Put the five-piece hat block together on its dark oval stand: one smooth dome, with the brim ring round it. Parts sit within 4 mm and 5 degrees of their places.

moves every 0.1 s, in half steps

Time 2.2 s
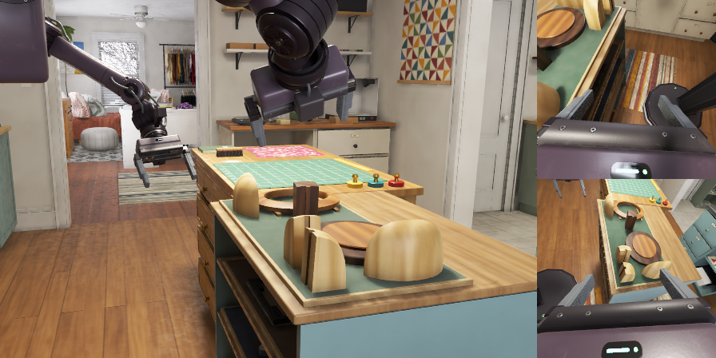C512 R510518426508560579595471512110e440431358 L438564552540566436412507452110e349474586

R500502496 L500500496
L500490496
L500474498
L500458500
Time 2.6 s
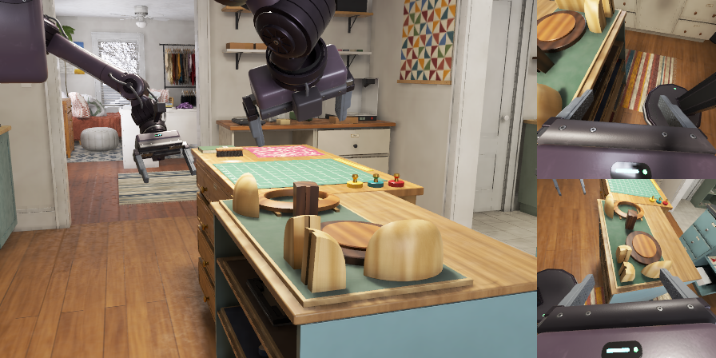C512 R509518426508560579595471512110e440431358 L438560552540566437412507452110e348473586

L500444498
L502448496
L502464496
L500482496
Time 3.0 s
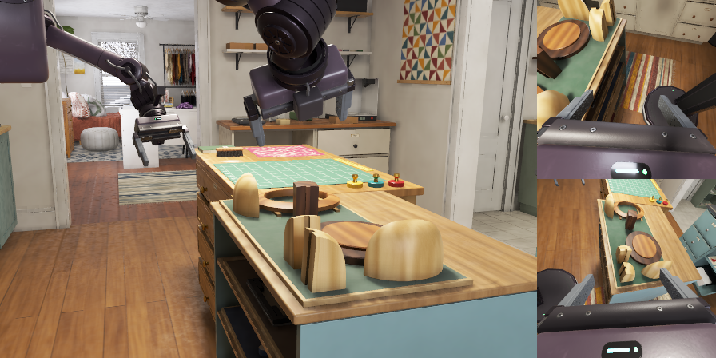C512 R510518426508561579595471512110e440431358 L438550552540566437412507452110e344468587

R502504496 L500492496
hold
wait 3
L500502496
L500502494
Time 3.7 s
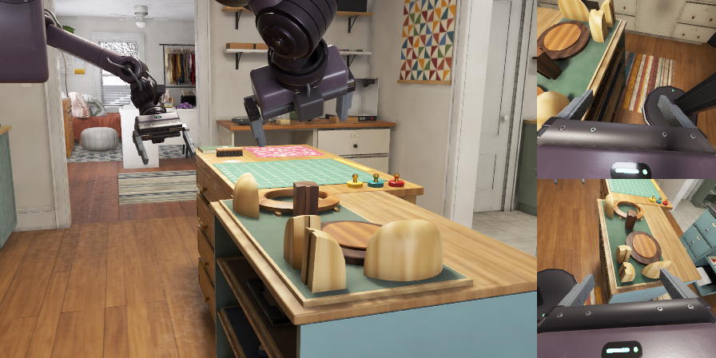C512 R510518426508561579595471512110e440431358 L438550552540566436412507452110e344468587

L500502492
L500502494
hold
hold
B501500499
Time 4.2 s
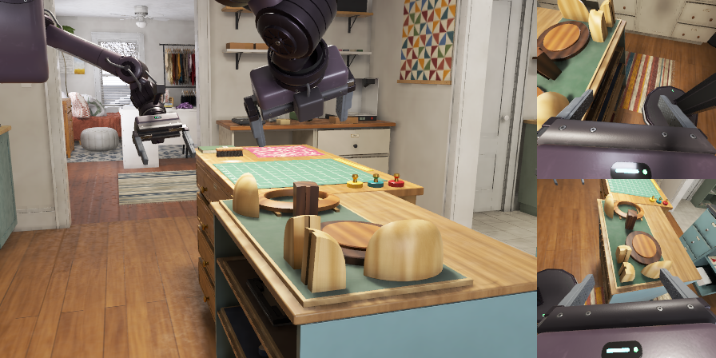C512 R510518426508561579595471512110e440431358 L438550551540566436412507452110e344468587

B506498494
B515495484
B525491472
B533488463
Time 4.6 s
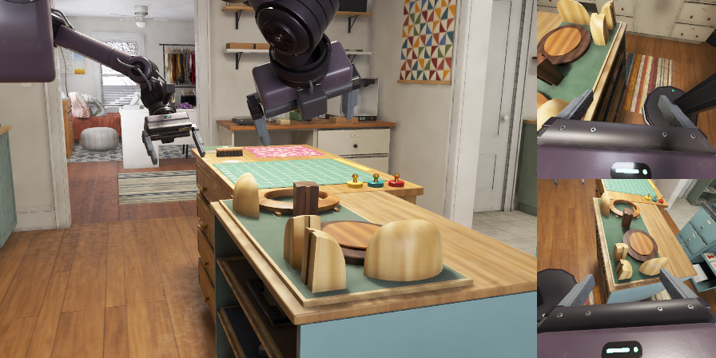C512 R513517422512561579595470508110e442431357 L447550550537566435410507456110e356468590

B539486455
B544484450
B546483447
B546483447
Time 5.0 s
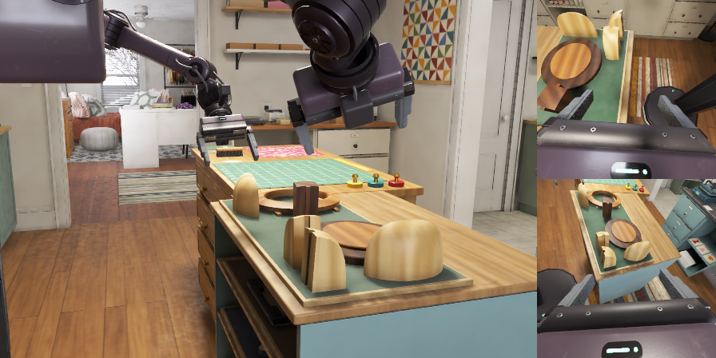C512 R527518407523561576595471494110e446431353 L481550543527566430405507470110e395468596

B544483449
L496500496 B540485454
B534488461
B527491470
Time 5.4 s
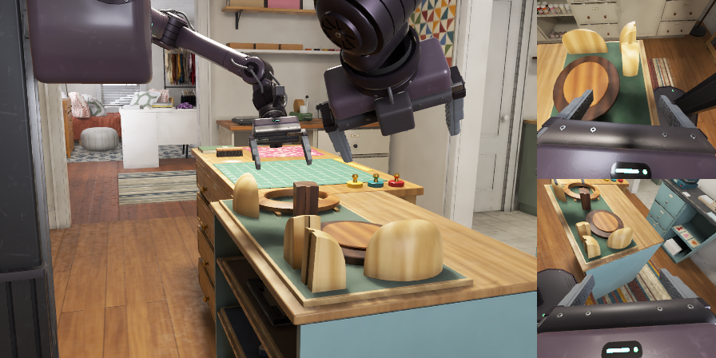C512 R537518390534561572594471481110e447430349 L510550532516566427402507484110e432468597

B518494480
B508497491
hold
hold
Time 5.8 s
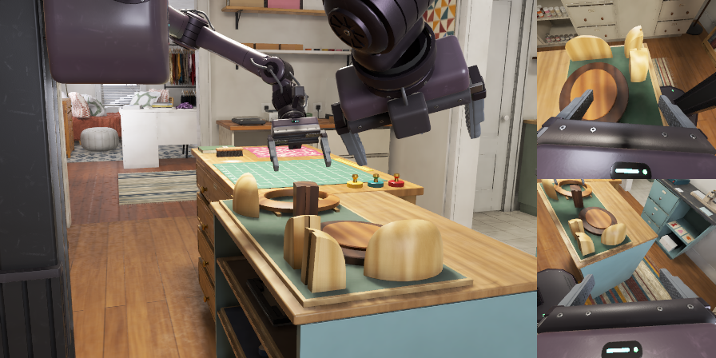C512 R538518386537561571593471477110e448430348 L517550529514566426401507488110e442468596

hold
hold
hold
hold
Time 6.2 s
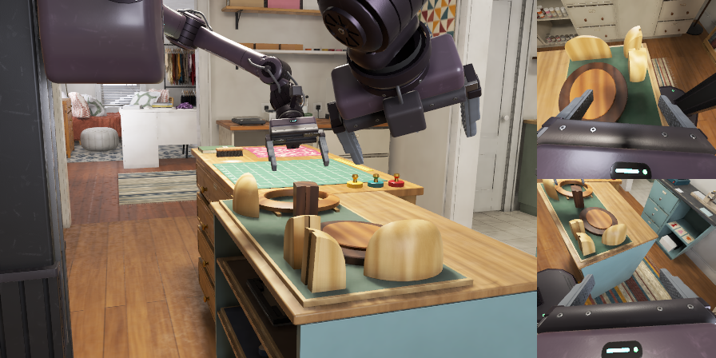C512 R538518386537561571593471477110e449431348 L517550529514566426401507488110e442468596

hold
hold
L494502508500492500500
R498504496 L496506520502484500495
